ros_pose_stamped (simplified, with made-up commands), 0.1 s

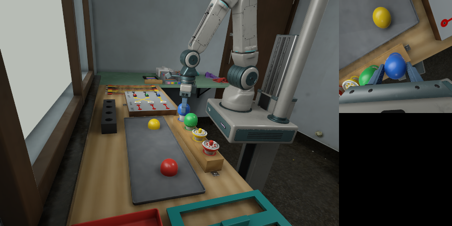R 344 56 112, -1 0 -100, -27 -96 0, 56. Camera 525 828 408, -13 -91 -39, -99 11 8
pose: {position: {x: 0.3441, y: 0.0563, z: 0.1118}, orientation: {x: 0.991, y: -0.134, z: -0.003, w: 0.001}}
gripper: {position: 0.0564}

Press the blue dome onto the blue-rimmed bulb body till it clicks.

pose: {position: {x: 0.3446, y: 0.0565, z: 0.1120}, orientation: {x: 0.991, y: -0.134, z: -0.003, w: 0.001}}
gripper: {position: 0.0546}
